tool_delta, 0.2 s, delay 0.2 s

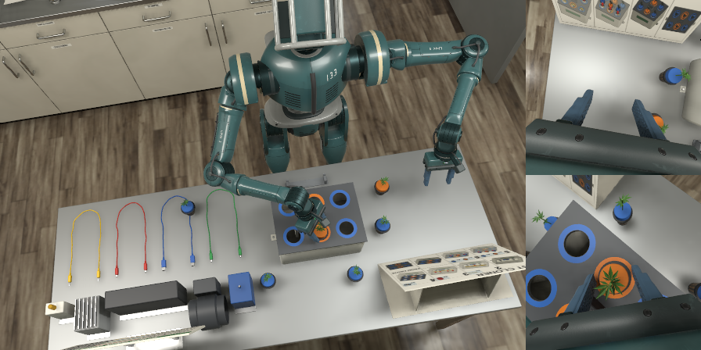R 75 1450 492, 36 92 -19, -48 1 -88, 60. L 485 1433 654, 1 94 -34, -100 -1 -6, 66. Base. Camera 1617, -7 90 44, 100 8 0

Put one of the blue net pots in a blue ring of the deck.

R509500480500500500502 L516517506499500502500 B500500500
